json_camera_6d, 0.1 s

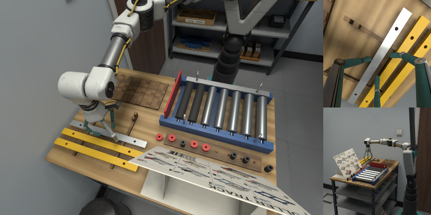R -219 104 724, 7 56 82, -32 79 -52, 66, tips 0 -25 199, 40 23 200, -40 23 199. Base. Camera 683, -7 -57 -82
{"arm": {"position": [-0.219, 0.104, 0.724], "rotation": [0.945, 0.228, -0.235, -0.320, 0.793, -0.518], "gripper": 0.066, "thumb": [0.000, -0.025, 0.199], "index": [0.040, 0.023, 0.200], "middle": [-0.040, 0.023, 0.199]}, "base": [0.000, 0.000, 0.000]}

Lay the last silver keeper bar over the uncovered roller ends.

{"arm": {"position": [-0.218, 0.115, 0.741], "rotation": [0.945, 0.228, -0.234, -0.320, 0.793, -0.519], "gripper": 0.066, "thumb": [0.000, -0.025, 0.199], "index": [0.041, 0.024, 0.200], "middle": [-0.041, 0.024, 0.199]}, "base": [0.000, 0.000, 0.000]}
